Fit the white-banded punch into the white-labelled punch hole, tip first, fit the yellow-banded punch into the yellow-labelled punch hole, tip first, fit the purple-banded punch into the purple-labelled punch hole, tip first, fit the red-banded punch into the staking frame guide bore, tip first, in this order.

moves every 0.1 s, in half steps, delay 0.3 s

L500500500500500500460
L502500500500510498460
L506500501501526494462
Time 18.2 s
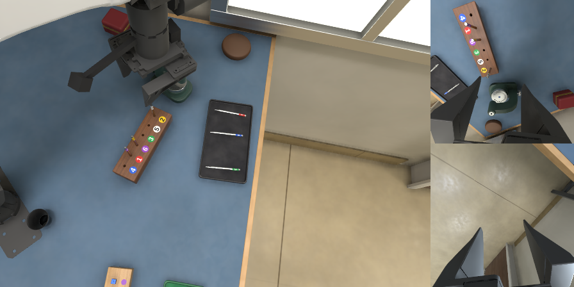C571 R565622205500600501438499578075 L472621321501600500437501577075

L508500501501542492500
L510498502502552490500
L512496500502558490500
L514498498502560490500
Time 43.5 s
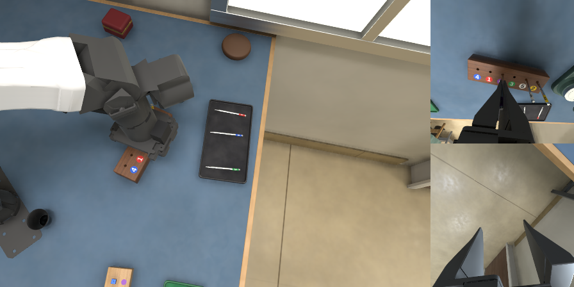C571 R565622205500600501438499578075 L472635298518598494537499593004

hold
L510506504501502494500
L515512506502502490500
L515520506502502488500
L514524504
L510524504
L506520501501502494500
L504514501
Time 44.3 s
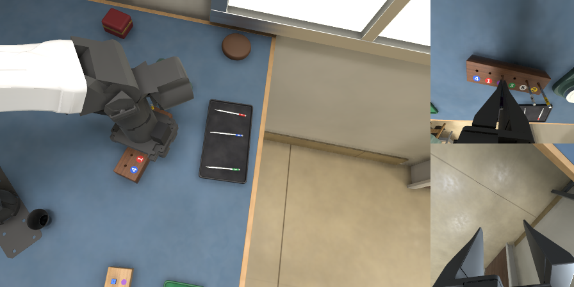C571 R565622205500600501438499578075 L472636298518598495537498593004

hold
hold
L506504501499502496514
hold
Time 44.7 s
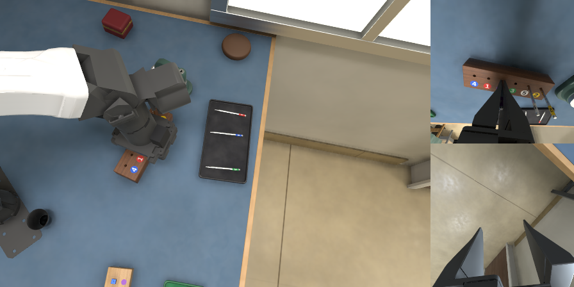C571 R565622205500600501438499578075 L472639299520598495537497593004

hold
hold
hold
hold
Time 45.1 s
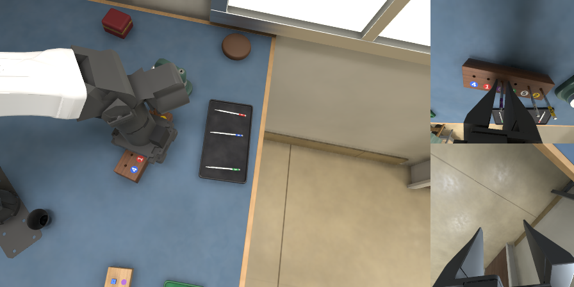C571 R565622205500600501438499578075 L472640299521598495537497593018

L487480490497500506500
L474456484494500511500
L474416484492494511500
L483390491492490509506
L521398507491484503500
L563424524492482499500
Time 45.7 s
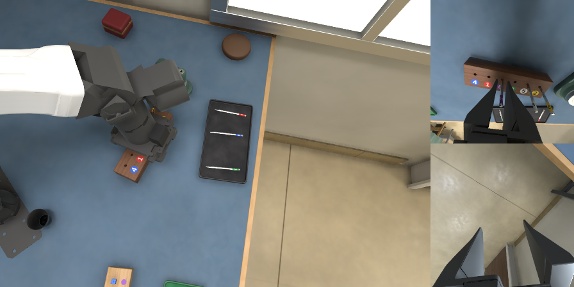C571 R565622205500600501438499578075 L472635298521598495537497593018

L597464538492480499500
L622496548492482499500
L635518554494484499500
L639534557494484499500
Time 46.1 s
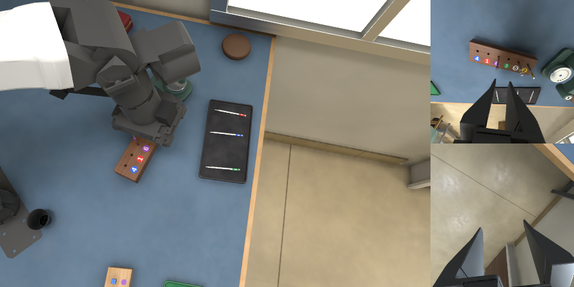C571 R565622205500600501438499578075 L478622301523597495532497595024

L631546554494484499500
L620552548492486499500
L605556541492486499500
L590558535492488499500
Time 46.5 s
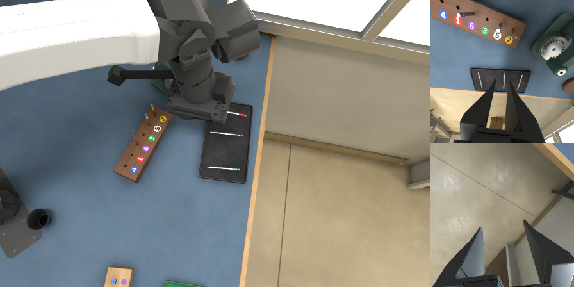C571 R565622205500600501438499578075 L500624311526596496525497597024

L572560528494488497500
L559560524494488497500
L540552517
L527540510496492499500
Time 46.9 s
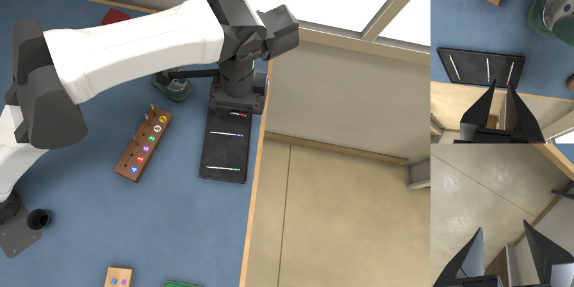C571 R565622205500600501438499578075 L518631319531595497519497598024

L510526502
hold
hold
hold
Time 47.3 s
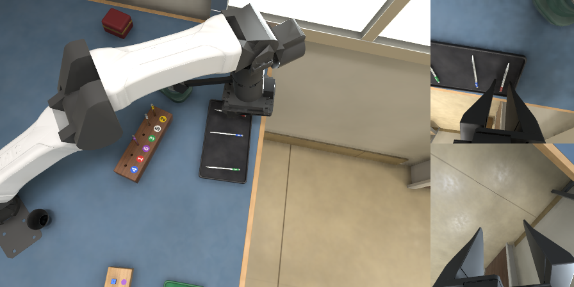C571 R565622205500600501438499578075 L525639322532595497515497599024

hold
hold
L512506502502498498494
L518514503504498499500
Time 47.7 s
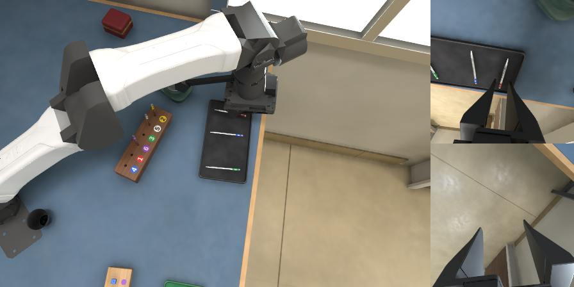C571 R565622205500600501438499578075 L525640322531595497515498599024

L518524503
L510526502
L506516499
L504508501502498498500
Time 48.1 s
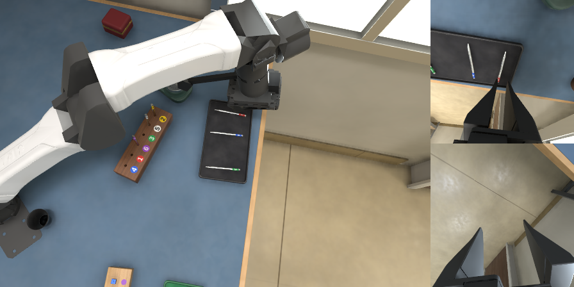C571 R565622205500600501438499578075 L527641322532595498515497599018

L504498501
L504494503
L506492503503498496500
hold
